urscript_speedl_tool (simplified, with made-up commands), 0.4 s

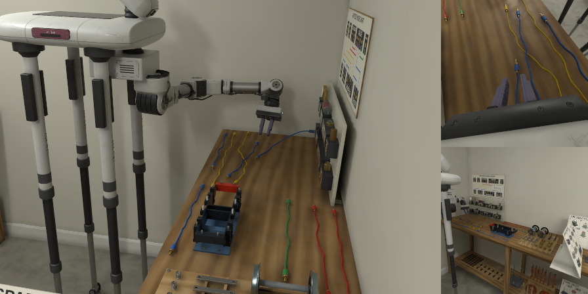R 220 615 1731, -23 77 -59, -93 0 36, 25. Base. Camera 717, 1 37 93, 100 -4 0

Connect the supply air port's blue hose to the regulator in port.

speedl(in_tool([-0.025, 0.014, 0.066, -0.13, -0.01, 0.14]), a=5)
rq_move(197)
set_base([0.000, 0.000, 0.000])
